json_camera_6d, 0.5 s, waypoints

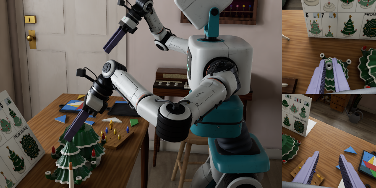R -150 -200 1685, -64 76 11, -19 -29 94, 52. L -233 134 1232, -58 79 19, -8 -29 95, 17. Base. Camera 689, 1 -96 -29
{"right": {"position": [-0.150, -0.200, 1.685], "rotation": [-0.746, -0.582, -0.324, -0.186, -0.286, 0.940], "gripper": 0.052}, "left": {"position": [-0.233, 0.134, 1.232], "rotation": [-0.809, -0.541, -0.228, -0.077, -0.287, 0.955], "gripper": 0.017}, "base": [0.000, 0.000, 0.000]}

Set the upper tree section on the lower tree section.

{"right": {"position": [-0.150, -0.200, 1.685], "rotation": [-0.745, -0.583, -0.324, -0.186, -0.286, 0.940], "gripper": 0.052}, "left": {"position": [-0.238, 0.001, 1.285], "rotation": [-0.761, -0.644, 0.073, 0.313, -0.267, 0.912], "gripper": 0.000}, "base": [0.000, 0.000, -0.001]}
